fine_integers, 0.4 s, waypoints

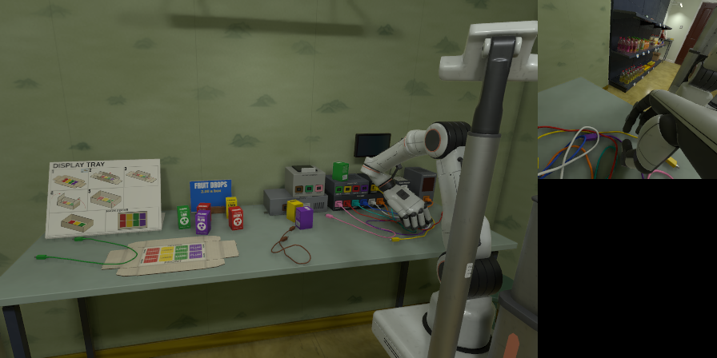R 487 -164 859, 11 -40 -91, -96 -27 0, 1, tips 17 48 163, 29 78 160, 9 62 106, -14 57 94, -31 56 84. Base. Camera -563 670 1391, 94 -21 -27, -21 -98 1
48703,-16444,85939,22627,-17114,4910,74,1691,4787,16342,2908,7809,16001,916,6173,10555,-1385,5720,9403,-3055,5586,8432,0,0,0

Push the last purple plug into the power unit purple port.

48711,-16441,85941,22628,-17112,4910,840,1499,4421,16863,2927,8511,16816,914,6172,10564,-1437,5708,9386,-2997,5537,8509,8,4,1
